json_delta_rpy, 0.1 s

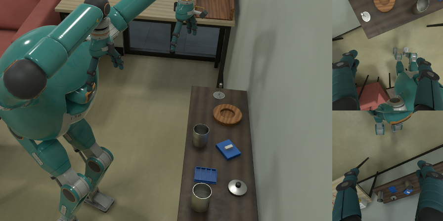R 301 -29 297, 0 0 -100, 0 100 0, 126, tips 0 -75 146, 12 74 147, -12 74 147. L 412 295 312, 0 0 -100, 0 -100 0, 126, tips 0 75 145, 12 -74 147, -12 -74 147. Base. Camera 915 -702 950, -37 65 -67, 86 51 3

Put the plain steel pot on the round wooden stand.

{"base": {"forward": 8.0, "left": -9.1, "turn_left": 0.6}}
